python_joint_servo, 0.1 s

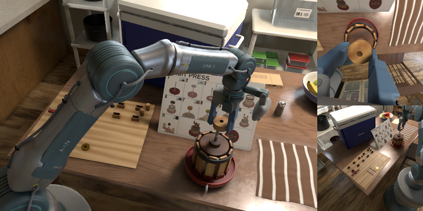R joints 59 38 71 -5 69 152, 360 -573 1034, -4 -8 -100, -47 -88 9, 51. Torso joints 143. Base. Camera -298 -365 1706, 74 4 -67, 7 -100 2
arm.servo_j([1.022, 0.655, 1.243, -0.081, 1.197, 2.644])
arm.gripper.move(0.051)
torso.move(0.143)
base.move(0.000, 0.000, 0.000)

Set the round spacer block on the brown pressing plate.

arm.servo_j([1.021, 0.654, 1.251, -0.080, 1.191, 2.645])
arm.gripper.move(0.041)
